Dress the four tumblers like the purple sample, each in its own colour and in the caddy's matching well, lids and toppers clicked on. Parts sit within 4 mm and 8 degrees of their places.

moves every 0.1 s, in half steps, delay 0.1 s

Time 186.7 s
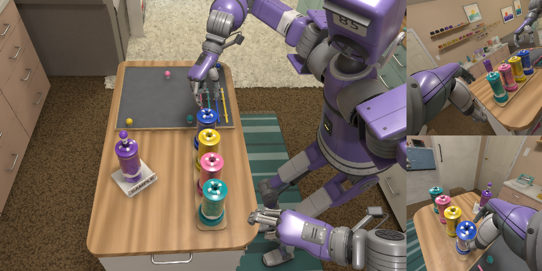C550 R508665430525590465416503446026t515518625i515574625m506544574r490540566e552631529 L542657319471591531588538472085t515504624i524403625m507403625r490460566e650619300

R494548602490528486500t500509500i500489500
R493554599490528486500t500510500i500496500
R493556596492526487500t500504500i500496500
R494558595492526487500t500500499i500499500
R492558594492526487500t500504499i500494499m500500499r500500499e562506515
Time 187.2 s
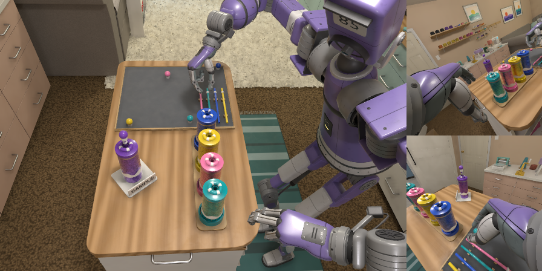C550 R506678456525583451406510468009t515530625i515563625m507544574r490540566e575634538 L542657319471591531588538472085t515504624i524403625m507403625r490460566e650619300

R492562594492526487500t500502500i500499500m499500500r500501500e551506510
R493560589492524490500t500503499i500498499e539508507
R493558585494522491500t500500501i500502500m500500501r500500501
R495558576494520491500
R496544555496514492500
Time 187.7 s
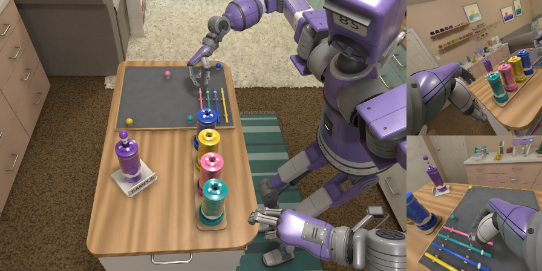C550 R504694479521577440402518489006t515532624i516561625m506544574r490540566e585635540 L542657319471591531588538472085t515504624i524403625m507403625r490460566e649619300

R497528537498510496500
R499514519
R500506507
R500500500500500500500
hold
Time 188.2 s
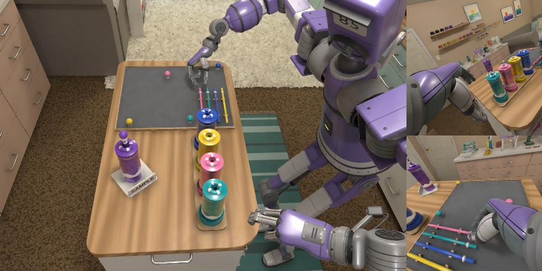C550 R504699486520575437402521494006t515532625i516562625m506544575r490540566e586635540 L542657319471591531588538472085t515504624i524403625m507403625r490460566e649619300

hold
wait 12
R498520499
R498538496
R499542497
R500534500
